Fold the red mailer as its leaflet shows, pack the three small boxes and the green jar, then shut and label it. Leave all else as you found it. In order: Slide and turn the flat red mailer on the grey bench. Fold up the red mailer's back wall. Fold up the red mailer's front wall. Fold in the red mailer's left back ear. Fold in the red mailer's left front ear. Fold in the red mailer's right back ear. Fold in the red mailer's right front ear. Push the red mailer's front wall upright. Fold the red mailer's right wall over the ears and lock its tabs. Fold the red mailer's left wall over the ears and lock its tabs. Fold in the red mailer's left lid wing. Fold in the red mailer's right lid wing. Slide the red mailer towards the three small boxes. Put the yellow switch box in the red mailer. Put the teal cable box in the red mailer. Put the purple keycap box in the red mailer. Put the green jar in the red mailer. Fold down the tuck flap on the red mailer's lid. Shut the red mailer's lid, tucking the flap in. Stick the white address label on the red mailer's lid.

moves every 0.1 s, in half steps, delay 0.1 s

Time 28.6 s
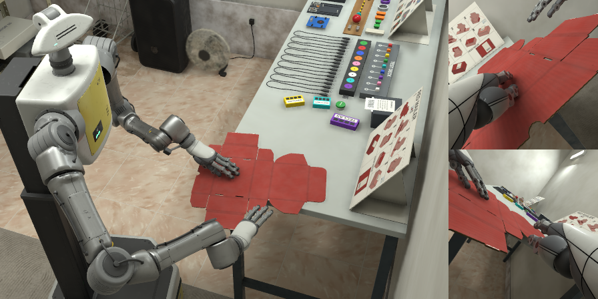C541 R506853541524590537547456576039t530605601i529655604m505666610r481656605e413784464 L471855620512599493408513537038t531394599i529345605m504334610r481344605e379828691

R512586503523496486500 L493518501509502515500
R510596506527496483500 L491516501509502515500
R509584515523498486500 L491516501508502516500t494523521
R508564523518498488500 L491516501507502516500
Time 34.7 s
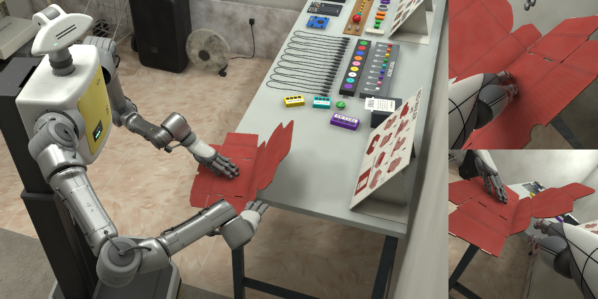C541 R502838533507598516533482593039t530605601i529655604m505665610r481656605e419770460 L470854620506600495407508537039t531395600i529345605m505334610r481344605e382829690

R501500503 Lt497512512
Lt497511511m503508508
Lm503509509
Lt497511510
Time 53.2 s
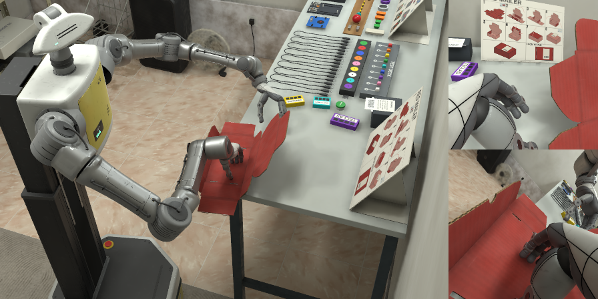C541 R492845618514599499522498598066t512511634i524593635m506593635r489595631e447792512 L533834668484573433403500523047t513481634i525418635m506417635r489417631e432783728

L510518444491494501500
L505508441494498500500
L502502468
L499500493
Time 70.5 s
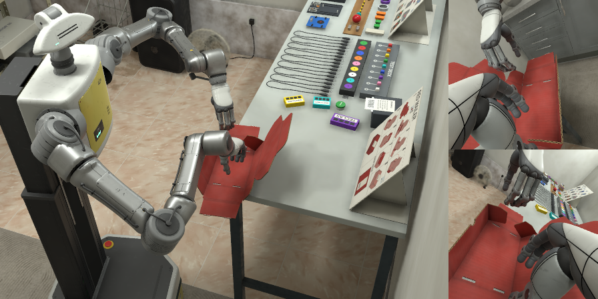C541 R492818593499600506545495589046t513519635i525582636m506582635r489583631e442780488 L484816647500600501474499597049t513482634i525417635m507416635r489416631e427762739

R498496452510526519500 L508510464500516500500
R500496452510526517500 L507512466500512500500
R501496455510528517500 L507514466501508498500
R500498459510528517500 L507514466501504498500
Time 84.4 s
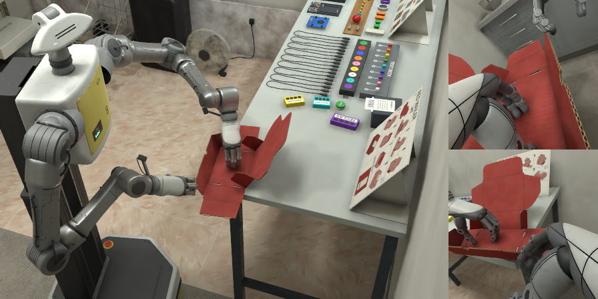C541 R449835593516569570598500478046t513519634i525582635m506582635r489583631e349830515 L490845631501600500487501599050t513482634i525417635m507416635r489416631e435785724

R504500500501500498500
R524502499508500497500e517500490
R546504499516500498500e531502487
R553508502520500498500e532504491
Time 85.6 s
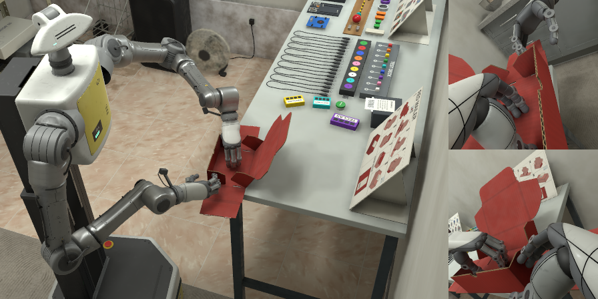C541 R470836604520538590598500478047t513519634i525582635m506583636r489583631e359833520 L491845631501600499487501599050t513483634i525417636m507416635r489416631e435785724

R514500566503500499500
R509498542 Li500500499
R503498514
Ri500499500 Li500500499
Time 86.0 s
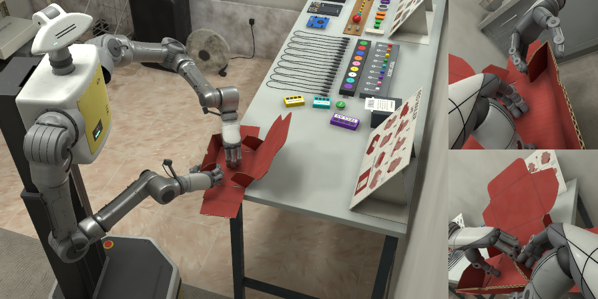C541 R472836612521537590598500478047t513519634i525583636m506583636r489583631e361834530 L491845632501600499487501599049t513481634i525416635m507416635r489416631e435785724

Rm500499499
hold
hold
Li500501501m499500501
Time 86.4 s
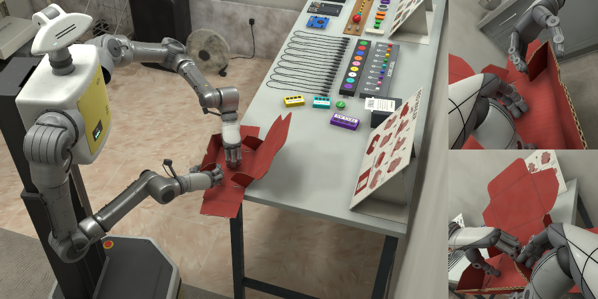C541 R472836611521537590598500478047t513519634i525582636m506582635r489583631e361834530 L491845632501600500487500599049t513482634i525416635m507416635r489416631e435785724

Rt500502500i500497500m501500500r500498500
Rt501505501i500494500r500494500
Rt501508501i500491500m500501501r500491500
Rt500501500i500499500r500495500 Lm500499500
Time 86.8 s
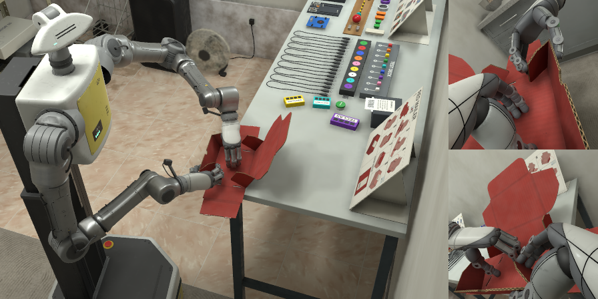C541 R472836611521537590598500478042t514522635i525578636m507583635r489577631e361834530 L491845632501600499487501599049t513482634i525417636m506417636r489416631e435785724

R500500500t501517496i499492498m499495499
Rt503531489i499485495m500490497
Rt502525493i499487497m500492498 Lt500498501m500499500
Rt500516495i499488497m500492499r500499500
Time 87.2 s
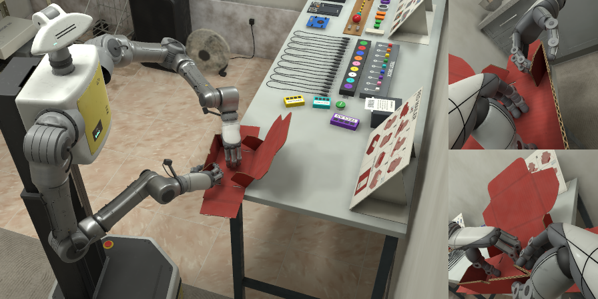C541 R472836612521538590598500478010t518544629i524565633m506574633r489576631e361834530 L491845632501600499487501599049t513482634i525416636m506416635r489416631e435785724

Rt498508498i499491498m500495500r500496500
Rt497504499i500493498
Rt497502500i500494499m500497500r500496500 Lt500499500
Rt497504500i500494499m500497500r500494500
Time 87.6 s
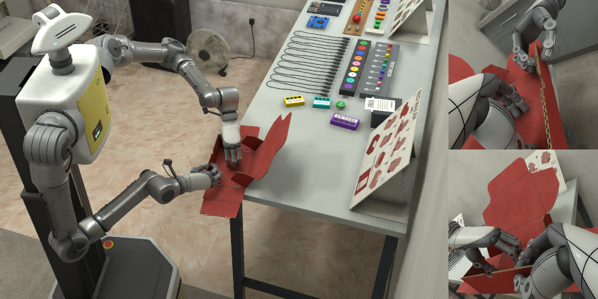C541 R472836612521537590598500478008t518542630i524563633m506570633r489572631e361834530 L491845632501600500487500599049t513481634i525416636m506416635r489416631e435785724

Rt496505499m500497500r500494500
Rt497506499m500497500r500495500 Lt500499500
R499500497t496506498i500494498r500496500 Li500500499
Rt496504499i500495499
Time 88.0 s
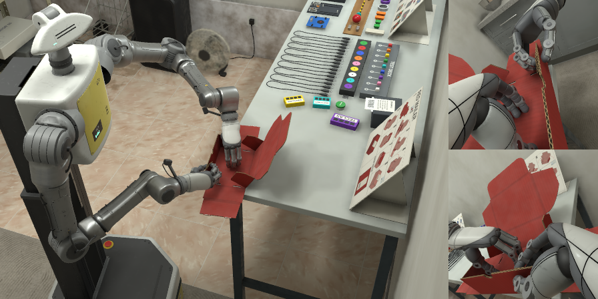C541 R471836611521537590598500478006t517542632i524563634m506566633r489565631e361834530 L491845632501600499487501599050t513482634i525417636m506416635r489416631e435785724

Rt495502499i500496499r500498500 Lm500501500
Rt495501500m500500501r500498500
Rt495500500i499498500
Rt496500500i500499500m500501501
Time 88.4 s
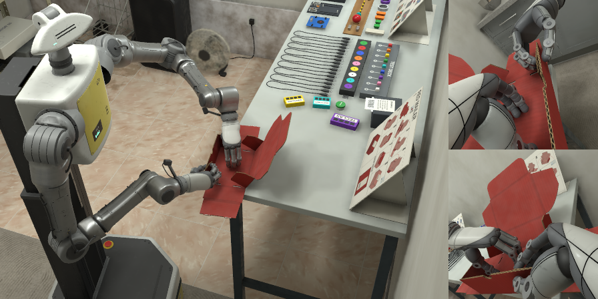C541 R471836611521537590598500478008t517539633i524561634m506566634r489563632e361834529 L491845632501600500487500599050t513482634i525417635m506416635r489416631e435785724

Rt497501500 Lm501501500
R500500496t499501500m500500499 Lt500499500
R497500490i500501500r500501500
R496500483t500501500m500501500 Li500500501
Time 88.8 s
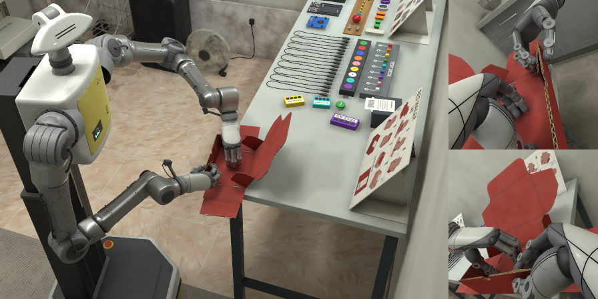C541 R471836610521538590598500478010t517538633i525562634m506566634r489563632e361834529 L491845632501600500487500599049t513482634i525417635m507416635r489416631e435785724

R495500476t500500499i500501499r500502500 Lt500500501m500501501
R491498464t500500499i500501499m500502500r500502500
R488498454497500501500t500498499i500503500m500504500r500504500
R486498445496500500500t499492500i500510501m500508501r500509500e489490442 Li500499500m500501500
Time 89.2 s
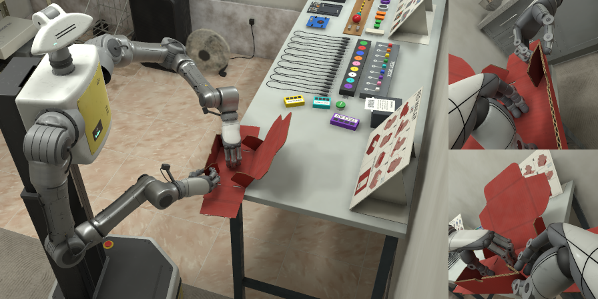C541 R470836603521538590598500478014t516536633i525564634m506568634r489566632e359833522 L491845632501600499487501599049t513482634i525417636m507416636r489416631e435785724

R487498436493500501500t498485500i500515501m500511501r500511500e491486433
R495494429490500503500t497485501i500515501m500512501r500511500e499482428
R502490427486500503500m500507501r500511500e511478427 Li500498500
R507488436483500504500t499496501e520478435
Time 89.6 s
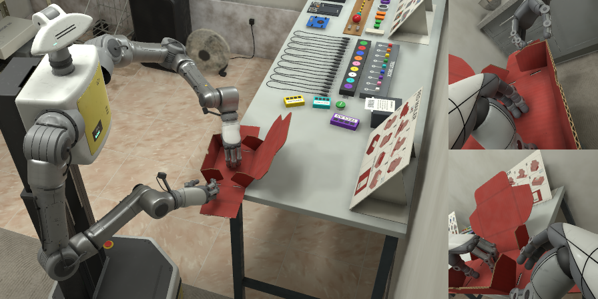C541 R468835586520547586597500477045t514520634i525581635m506582635r489581632e359829506 L491845631501600500487500599049t513482634i525417635m507417635r489416631e435785724

R509486452481500505500m500501500e528482449
R505486476481498503500 Lt500499500m499500500
R504486495484496502500
R501486503486494503500 Li500498501
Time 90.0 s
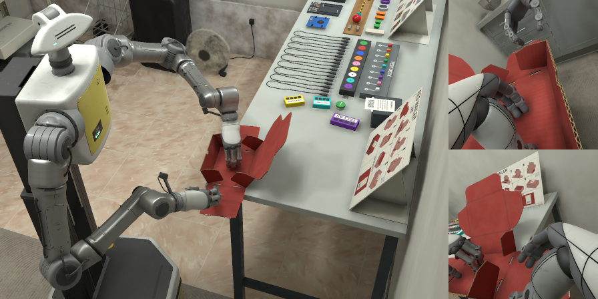C541 R470832581517558580598499479046t514520634i525582635m506582635r489583632e365827498 L491845632501600500487500599049t513482634i525417635m506417635r489416631e435785724

R501484503484492502500
R502484501484490502500
R500482500487486501500 Li500497500
R499482502487484501500 Lm501500500
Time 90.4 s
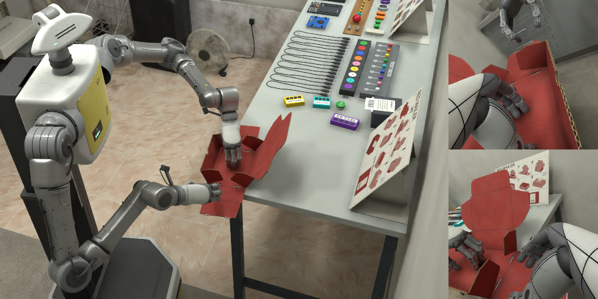C541 R469830581511566574599499487046t514520634i525582635m506582635r489583632e374824493 L491845632501600499487501599049t513482634i525417636m506417635r489416631e435785724

R501482503487482501500
R501482503487478501500
R499480502487476499500 Lm500499500
R497476501487476499500
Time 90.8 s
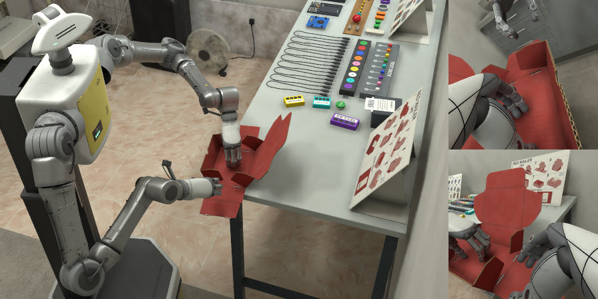C541 R469826581500573568600498502046t514520634i525582635m506582635r489583632e386817484 L491845632501600500488501599049t513482634i525417635m507417635r489416631e435785724

R497476503487474499500
R496476505487470499500
R496476505489468500500
R496476505489468500500
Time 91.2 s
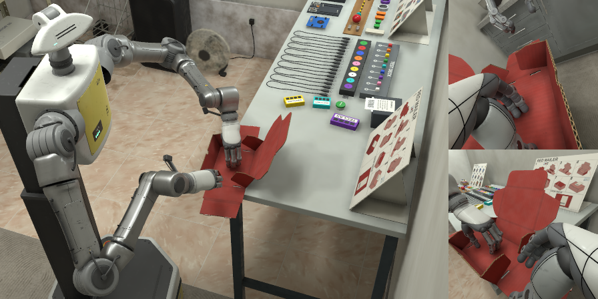C541 R467821582485580558596499527046t514520634i525582635m506582635r489583632e400806476 L491845632501600500488500599049t513482634i525417635m506416635r489416631e435785724

R496476505491470501500 Li501497500
R497486503496482500500 Li501497501
hold
R500498500
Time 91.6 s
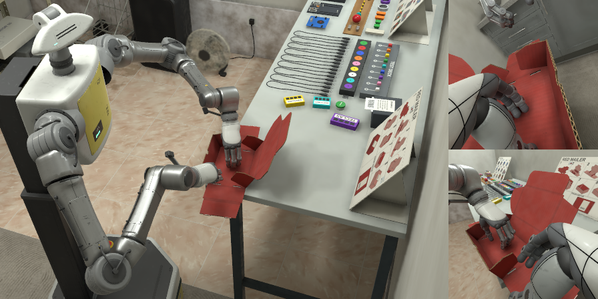C541 R466818582479582553593500537046t514520634i525582635m506582635r489583632e408798472 L491845632501600499487501599049t513482634i525417636m506416635r489416631e435785724

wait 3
R499500502
hold
R499500502
hold
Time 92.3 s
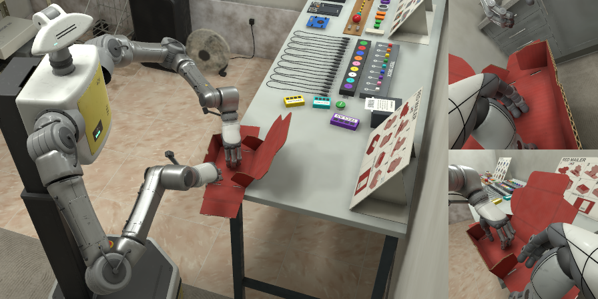C541 R466818583479582553593500537046t514520634i525582635m506582635r489583632e408799472 L491845632501600499487501599049t513482634i525417636m506416635r489416631e435785724

hold
R501500503500496500500 L497514501i500496500
R503498510499484493500 L497490501
R501494518498474484500 L497460501
R500492522497470481500 L497430501i500501500
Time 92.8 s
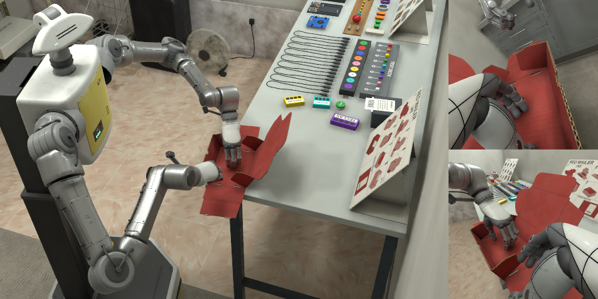C541 R467818585478584550588495547046t514520634i525582635m506582635r489583632e411796472 L491841632500600499487501599051t513481634i525413636m506416635r489416631e435783725

R496494524496468483500 L494420504500500500500t500501500i500503500
R496494524496470483500e544468503 L493420508502500501500
R498494527496472483500 L495426513504500502500
R498496527494474482500 L498442516
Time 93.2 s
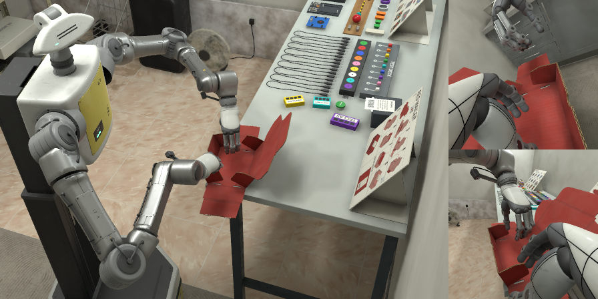C541 R467817591479589541572486568046t514520634i525582635m506582635r489583632e420790473 L490823634500600500487500599050t513482634i525416636m506416635r489416631e437773729

R495496528494474482500 L497462518502500501500
R492494531492476484500 L498480521
R492496531492478484500 L498492525497502501500
R493496534492480484500 L498500532492504503500
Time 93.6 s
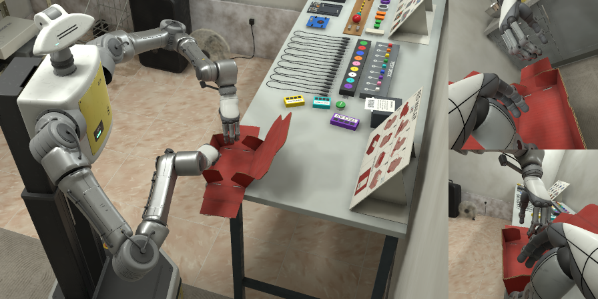C541 R466817597484593532556482581046t514520634i525582635m506582635r489583632e429787478 L490819639500600499488501599050t513482634i525416636m506416635r489416631e436768733

R491498533490482483500 L499502539490504504500
R490498535488484482500 L501506546487504505500
R490496535488486482500 L502508553485504505500
R488498534490490483500 L504510558482506506500
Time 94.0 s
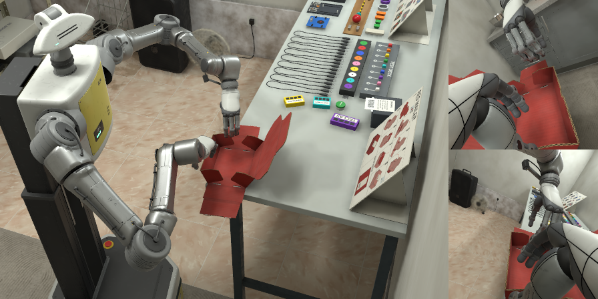C541 R465817604492597523545483588046t514520634i525582635m506582635r489583632e436786485 L490820648496599490491510599050t513482634i525416636m506416635r489416631e429764738

R488498534490492483500 L505514562480508507500
R487498536488494482500 L505518567477508508500
R489498537486496481500 L505522571474508506500
R487504538485498483500 L506528576471510508500
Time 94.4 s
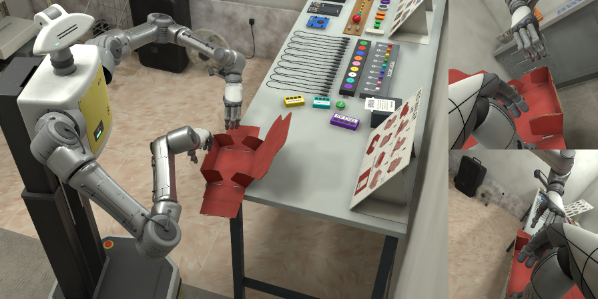C541 R464817612505599514538486591046t514520634i525582635m506582635r489583632e442788496 L492824663491596472496527596050t513482634i525416636m506416635r489416631e423766740

R484512539485500483500 L505532573473510508500
R483520543484500481500 L503522545485506505500
R479526546484500481500 L499508513495502502500
R475532546482502480500
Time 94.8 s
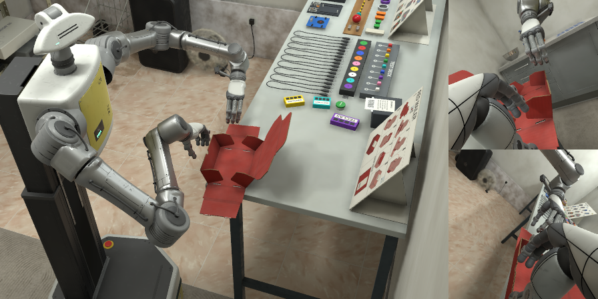C541 R461821621518598502537492593046t514520634i525582635m506582635r489583632e446792510 L493829673486590460499541591050t513482634i525416636m506416635r489416631e422773738

R474538548480502479500
R475542550480504479500
R476542548482504480500
R483524530490502487500
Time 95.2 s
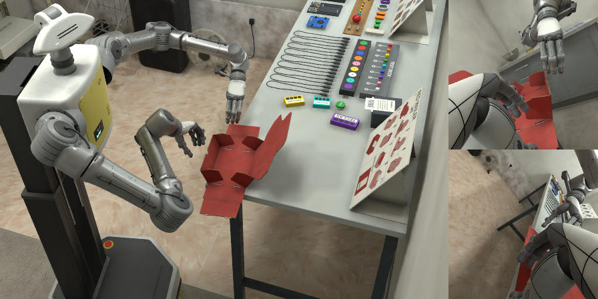C541 R456831632534593486539500592046t514520634i525582635m506582635r489583632e446797529 L493829673486591460499540592050t513482634i525416636m506416635r489416631e422773738

hold
hold
hold
hold
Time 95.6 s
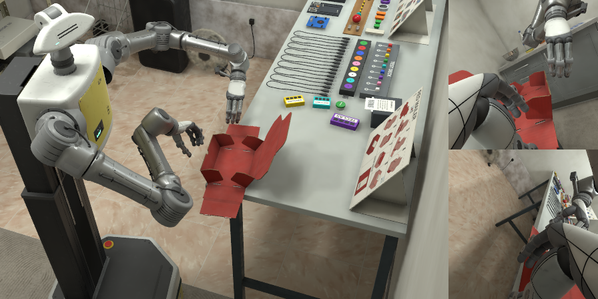C541 R456831632534593486539500592046t514520634i525582635m506582635r489583632e446798531 L493829672486591460499540592050t513482634i525416636m506416635r489416631e422773738

hold
R496500498 L497498501
hold
hold
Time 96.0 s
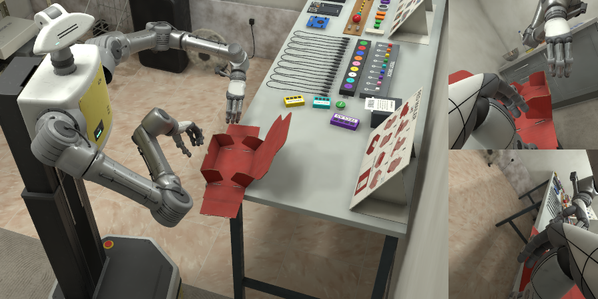C541 R456831632534593486539500592046t514520634i525582635m506582635r489583632e446798531 L492829673486591460499540592050t513482634i525416636m506416635r489416631e422773738

R496498498 L498498499
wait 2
Lt500498500i500496500
Lt502486501i503475498m500486503r499494501
Lt508455494i507452488m500455499r497475500
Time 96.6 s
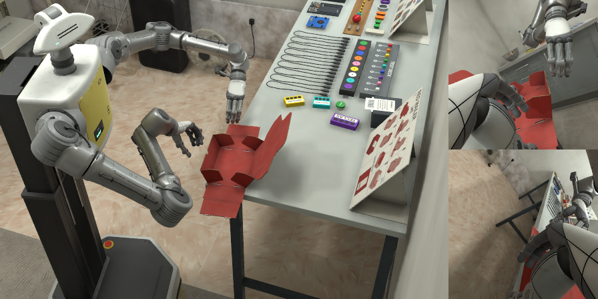C541 R456831633534593486539500592046t514520634i525582635m506582635r489583632e446798531 L493829673486591460499540592052t514479634i526409636m507413636r489415631e422773738

Lt511440486i510438471m500433485r492445489
Lt510447483i509452469m500433470r489441478
Lt507466484m499460474r490452471
Lt503486492i502490488m499481482r494475477
